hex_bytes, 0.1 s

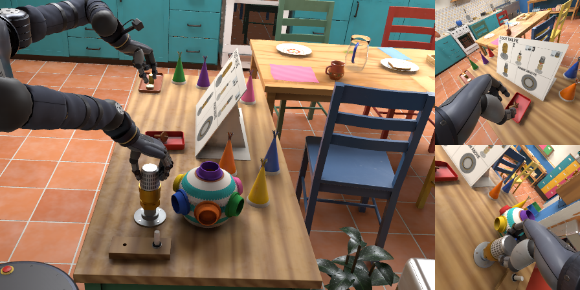R -132 668 992, 0 100 0, 90 0 44, 41, tips 15 20 124, 21 76 125, 4 75 125, -12 71 122, -28 74 109. L -177 542 1353, 32 93 -17, -46 0 -89, 16, tips 15 -25 124, 15 -69 126, 7 -44 74, -10 -40 66, -21 -38 59. Base. Camera 1615, 4 50 87, 100 -7 0

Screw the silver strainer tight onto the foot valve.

7FD807801802801A5DB93800800800800800800800800800800800800800800800800800800800800800D42800800800800800800800800800800800800800800800800800800
